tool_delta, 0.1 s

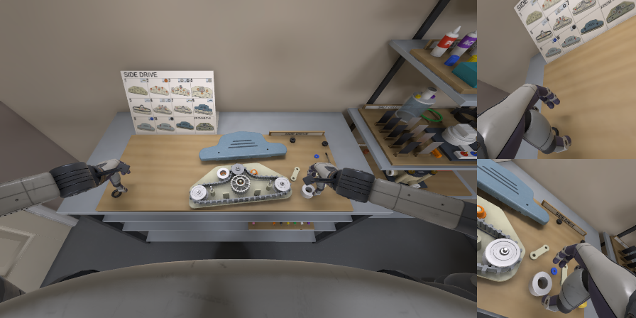R 280 582 305, -1 100 0, 9 0 100, 62, tips 15 8 124, 24 85 125, 6 85 125, -10 40 66, -22 39 60. L -420 571 311, 0 100 0, 32 0 -95, 62, tips 15 -9 124, 23 -86 126, 6 -86 126, -10 -40 66, -22 -39 60. Base. Head 0 54. Camera 675, 0 81 58, 100 0 0

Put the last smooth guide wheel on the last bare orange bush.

R500500500500500500499t500500500i500500500m500500500r500500499l500500500 L449491507500499491501t500500500i500500500m500500500r500500499l500500500 B500500500 E499500
